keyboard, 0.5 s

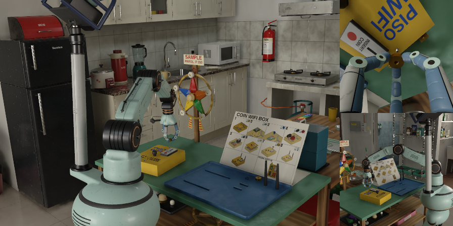R -34 686 1998, 0 100 1, 37 0 93, 22, tips 0 -20 146, 16 10 146, -15 9 146. Base. Camera 804, -1 26 97, 100 5 0

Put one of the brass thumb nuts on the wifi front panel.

> a1 w1 x14
